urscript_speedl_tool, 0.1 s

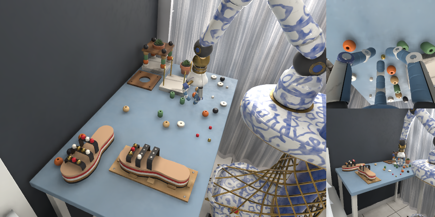R 179 655 847, -1 100 -1, -36 0 93, 24, tips 0 -20 147, 17 10 147, -17 10 147. Base. Camera 1490, 4 65 76, 100 -6 0

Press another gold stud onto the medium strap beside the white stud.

speedl(in_tool([-0.064, 0.050, 0.018, 0.00, 0.01, 0.03]), a=5)
rq_move(211)
set_thumb([0.000, 0.000, 0.000])
set_index([0.000, 0.000, 0.000])
set_middle([0.000, 0.000, 0.000])
set_base([0.000, 0.000, 0.00])
